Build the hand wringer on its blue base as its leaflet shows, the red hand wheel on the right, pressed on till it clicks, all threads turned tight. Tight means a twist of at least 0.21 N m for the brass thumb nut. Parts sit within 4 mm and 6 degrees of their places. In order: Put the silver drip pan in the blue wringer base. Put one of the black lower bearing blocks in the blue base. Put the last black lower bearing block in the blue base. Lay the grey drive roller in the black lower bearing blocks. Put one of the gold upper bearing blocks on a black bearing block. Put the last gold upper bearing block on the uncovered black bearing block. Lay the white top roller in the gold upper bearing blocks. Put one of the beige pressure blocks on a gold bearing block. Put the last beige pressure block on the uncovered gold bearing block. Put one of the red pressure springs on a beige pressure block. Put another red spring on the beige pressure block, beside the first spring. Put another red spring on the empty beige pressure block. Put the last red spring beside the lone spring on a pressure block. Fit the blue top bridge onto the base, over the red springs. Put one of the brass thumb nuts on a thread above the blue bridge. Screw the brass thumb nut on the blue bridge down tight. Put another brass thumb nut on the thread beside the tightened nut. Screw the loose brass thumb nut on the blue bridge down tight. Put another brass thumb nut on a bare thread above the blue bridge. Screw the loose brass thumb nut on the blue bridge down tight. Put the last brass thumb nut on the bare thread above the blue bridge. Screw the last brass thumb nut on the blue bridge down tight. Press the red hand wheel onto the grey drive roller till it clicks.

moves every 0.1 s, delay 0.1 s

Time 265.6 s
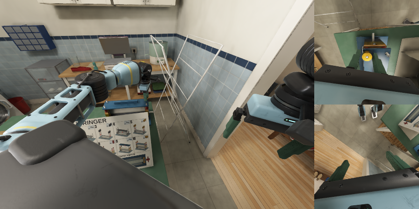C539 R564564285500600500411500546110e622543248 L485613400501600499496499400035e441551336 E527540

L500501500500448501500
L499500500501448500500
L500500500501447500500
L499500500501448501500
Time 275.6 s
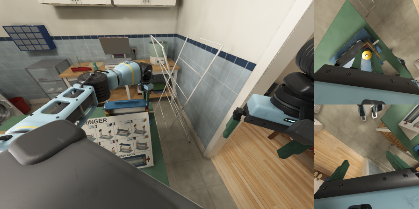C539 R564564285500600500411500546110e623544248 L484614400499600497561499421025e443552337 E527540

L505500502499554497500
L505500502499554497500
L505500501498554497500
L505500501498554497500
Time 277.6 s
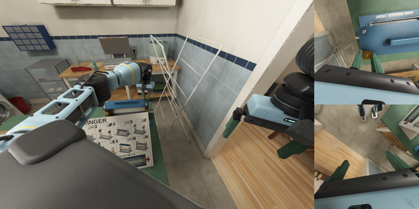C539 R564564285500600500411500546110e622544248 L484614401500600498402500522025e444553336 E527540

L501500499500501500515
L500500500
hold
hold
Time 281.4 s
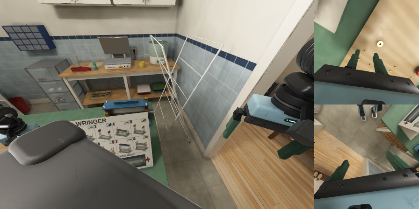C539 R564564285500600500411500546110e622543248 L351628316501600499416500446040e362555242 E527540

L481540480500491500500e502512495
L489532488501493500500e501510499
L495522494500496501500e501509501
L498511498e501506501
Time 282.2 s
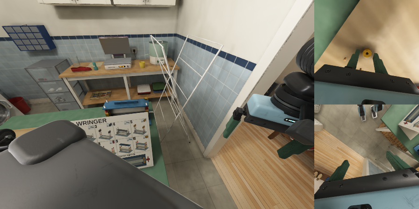C539 R564564285500600500411500545110e622543248 L343647307500600500424500435040e363561239 E527540

L500505500
L500509500
L499510500501500501500
L499508500
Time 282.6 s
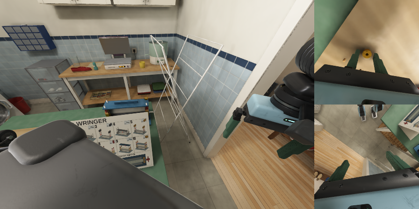C539 R564564285500600500411500546110e622544248 L343649307500600500424500435040e363562240 E527540

L500505499500500500500
hold
L500500500
L500499500500500500476
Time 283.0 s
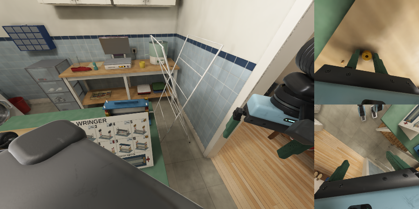C539 R564564285500600500411500546110e622544248 L342651307500600500424500435040e363563240 E527540

hold
L500500500
hold
L500499500
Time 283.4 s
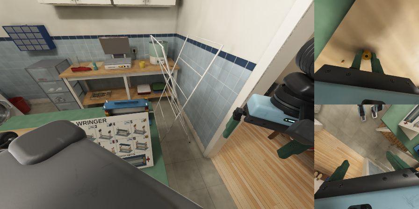C539 R564564285500600500411500546110e622544248 L342651307500600500424500435026e363563240 E527540

L500494500
L500487500
L500480500e500493494
L500476500e500493493
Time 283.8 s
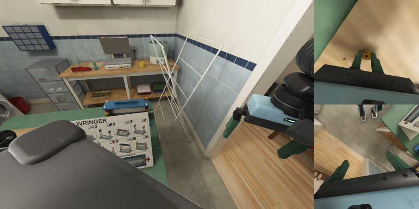C539 R564564285500600500411500546110e622544248 L342647307500600500424500435026e363561239 E527540

L500481500e500494495
L500488500
L500494501
hold
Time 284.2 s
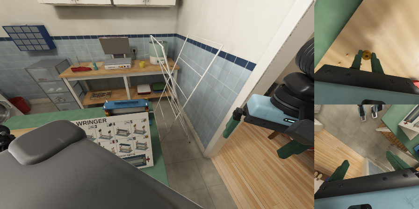C539 R564564285500600500411500546110e622544248 L342640307500600500424500435026e363558237 E527540

hold
hold
L501489500500501500500
L502477502500503500500
L506465506500503500500e500489496
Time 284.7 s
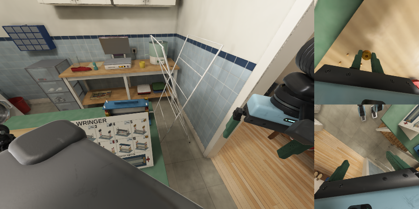C539 R564564285500600500411500546110e622543248 L343637307500600500424500436026e363556236 E527540

L512458511500503500500e499489499
L520458518500503500500e498489506
L526463525e497490514
L532471530499500500500e497493521
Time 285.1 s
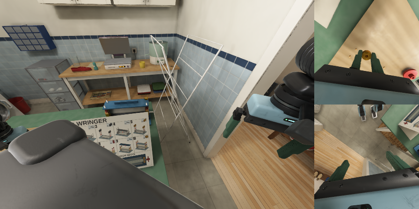C539 R564564285500600500411500545110e622543248 L348622312500600501421500439026e363553237 E527540

L535477533500498500500e496495527
L537483535500497500500e497497531
L538487535500497500500e498499535
L541492535500497500500e500500538
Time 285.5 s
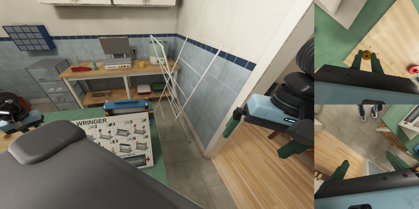C539 R564564285500600500411500545110e622543248 L362611325500600500422500437026e361550248 E527540

L541492535501496500500e502499539
L542494533500496500500e504499540
L543495531500497500500e506500540
L544494530501497500500
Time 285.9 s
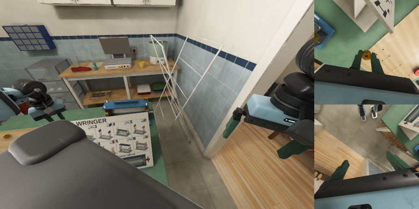C539 R564564285500600500411500546110e622544248 L380608340499600500426499433026e362549264 E527540

L545495529501497500500
L546496527500497500500
L547496526500497500500
L547496526500497500500
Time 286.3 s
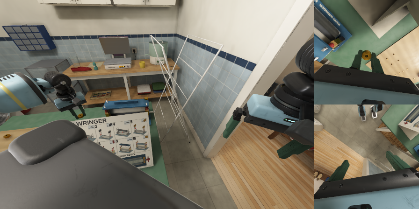C539 R564564285500600500411500546110e622544248 L400606352499600500429500430026e366549282 E527540

L548496525501497500500
L548497523501497500500
L549497523500497500500
L549497522500498500500
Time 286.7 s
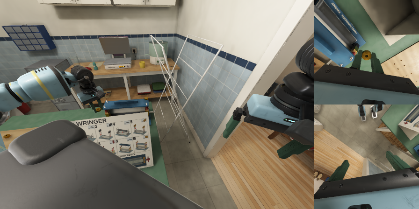C539 R564564285500600500411500546110e622543248 L421604362500600500432500427026e375549299 E527540

L549497521501498500500e531496535
L550498520501498500500
L550497520501497500500
L550498520
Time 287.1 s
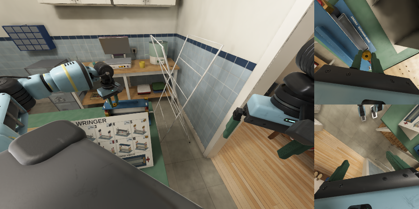C539 R564564285500600500411500546110e622544248 L442603371500600500435500424026e389547315 E527540

L549499520500498500500
L550500520500498500500
L550500520501498500500
L547502519
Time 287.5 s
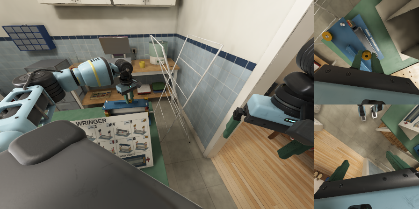C539 R564564285500600500411500546110e622543248 L466603381500600499438499422026e412547330 E527540

L542503517
L530505512
L518506507
L507505503
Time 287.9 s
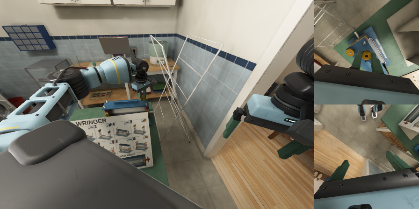C539 R564564285500600500411500546110e622543248 L481604386500600500438499421026e424548334 E527540

L502502501
hold
hold
hold
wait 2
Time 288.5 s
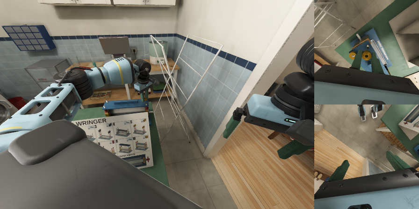C539 R564564285500600500411500546110e622543248 L483605387500600500438500421026e427549334 E527540

hold
L504502497
L507504493500500499500
L507506493
L504505496
L502504498
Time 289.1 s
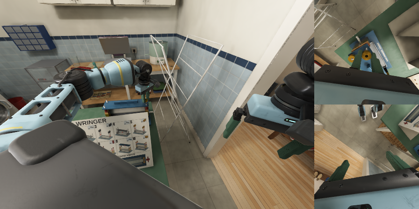C539 R564564285500600500411500546110e622543248 L485607385501600500438500421026e426549334 E527540

hold
hold
hold
L500502500
L500505500
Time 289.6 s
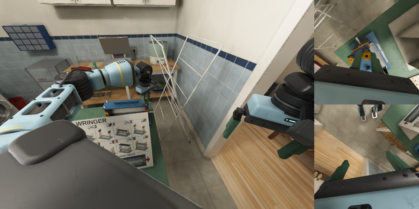C539 R564564285500600500411500546110e622543248 L486608385501600500438500421026e427550334 E527540

L500507500
L500507501
L500506500
L500505500
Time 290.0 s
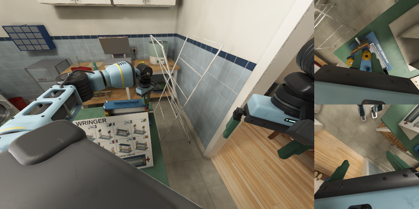C539 R564564285500600500411500546110e622543248 L486610385501600500438500421026e427551334 E527540

L500503500
hold
hold
L500501501500521500500e501496500
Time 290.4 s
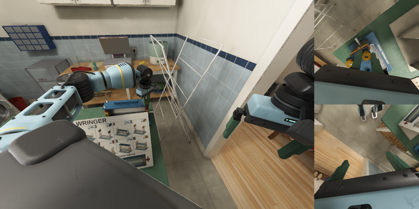C539 R564564285500600500411500546110e622543248 L486612385501600500438500421025e427552334 E527540

L500501501500542500500
L500501501499551500500
L500501502499552500500
L500501502500551500500
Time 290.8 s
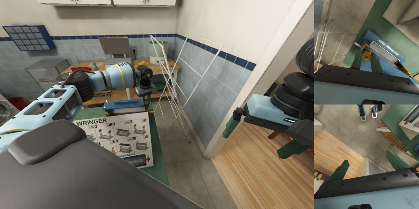C539 R564564285500600500411500546110e622544248 L486612385501600500409501459025e427551335 E527540

L500501502500551500500
L501501502500551500500
L501501502500545499510
L502501502500509499500
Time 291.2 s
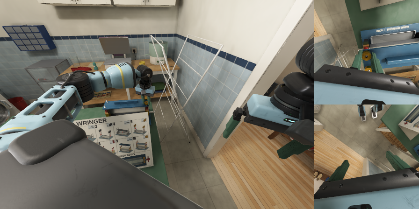C539 R564564285500600500411500546110e622544248 L486612385500600500405500533025e427551335 E527540

L502501502500471500500
L501500500500452501500
L500499499501448500500e501497501
L500500499501448500500
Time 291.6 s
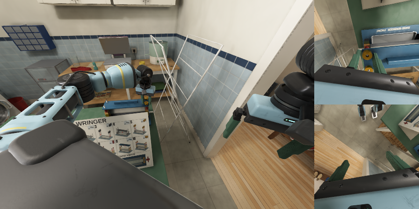C539 R564564285500600500411500546110e622543247 L486612385501600500401501511035e427552334 E527540

L500500500501448500500
L500501500500448500500
L500500500500447500500
L500499500500447500500
